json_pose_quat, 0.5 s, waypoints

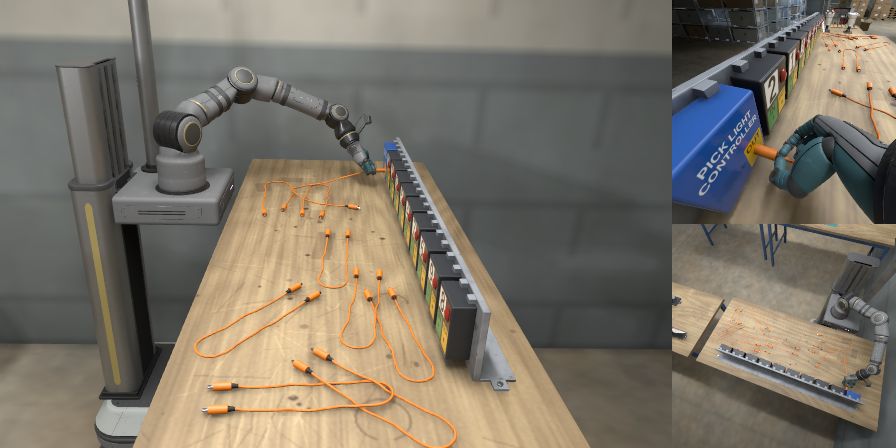R 622 176 897, 64 16 -75, -5 -97 -24, 0, tips 14 30 90, 16 45 92, 6 37 55. Base. Camera 447 -1447 1422, 3 92 -40, 100 -2 3
{"arm": {"position": [0.622, 0.176, 0.897], "rotation": [0.106, -0.935, 0.062, -0.334], "gripper": 0.000, "thumb": [0.014, 0.030, 0.090], "index": [0.016, 0.045, 0.092], "middle": [0.006, 0.037, 0.055]}, "base": [0.000, 0.000, 0.000]}

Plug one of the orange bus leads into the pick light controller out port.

{"arm": {"position": [0.599, 0.172, 0.918], "rotation": [0.101, -0.936, 0.067, -0.331], "gripper": 0.022, "thumb": [0.013, 0.015, 0.091], "index": [0.014, 0.064, 0.092], "middle": [0.006, 0.036, 0.061]}}
